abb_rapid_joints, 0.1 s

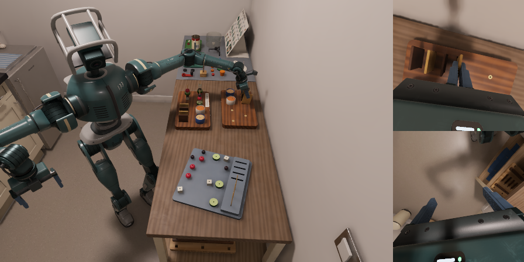R joints 140 87 -118 115 102 -109 29, 333 -418 233, 0 0 -100, 0 100 0, 110. L joints 102 92 -110 63 -94 60 16, 367 762 92, 29 28 -91, 69 -72 0, 5. Torso joints 396. Base. Camera 1053 -351 1011, -52 50 -70, 69 72 0
T_ROB_R: MoveAbsJ [140.4,87.4,-118.3,115.3,101.7,-109.0,29.3], vmax, fine, tool0;
T_ROB_R: g_MoveTo 110.0;
T_ROB_L: MoveAbsJ [102.3,92.3,-109.6,62.7,-93.7,60.3,16.4], vmax, fine, tool0;
T_ROB_L: g_MoveTo 5.5;
Set_torso [396.3];
Set_base [0.0,0.0,0.0];

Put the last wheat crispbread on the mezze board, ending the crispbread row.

T_ROB_R: MoveAbsJ [140.4,87.5,-118.2,115.3,101.7,-109.0,29.2], vmax, fine, tool0;
T_ROB_L: MoveAbsJ [101.8,91.4,-109.9,61.4,-92.9,59.7,16.0], vmax, fine, tool0;
T_ROB_L: g_MoveTo 6.5;
Set_base [0.0,0.1,0.0];
